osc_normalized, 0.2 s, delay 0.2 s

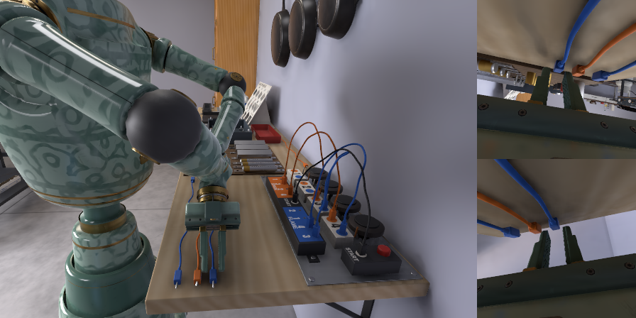R 379 -233 848, 16 -77 -62, 98 21 -1, 21. L 291 192 846, -16 77 -62, -98 -21 0, 21. Base. Camera 462 -630 1214, -9 93 -34, 99 11 3

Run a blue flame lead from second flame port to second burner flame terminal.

[0.001, 0.000, -0.010, 0.000, 0.000, 0.000, 0.62, 0.003, 0.000, -0.009, 0.000, 0.000, 0.000, 0.62, 0.000, 0.000, 0.000]
